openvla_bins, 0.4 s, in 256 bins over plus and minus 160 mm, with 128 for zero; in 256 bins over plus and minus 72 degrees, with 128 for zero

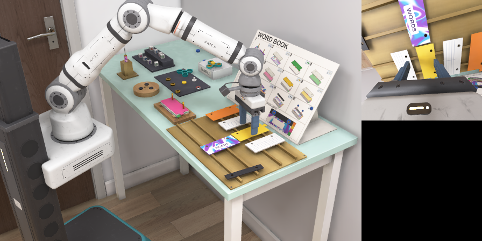R 220 16 1425, 4 85 52, -37 -47 80, 63. Base. Camera 810, -4 -86 -51

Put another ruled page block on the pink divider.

162 146 105 127 118 122 153 128 128 128
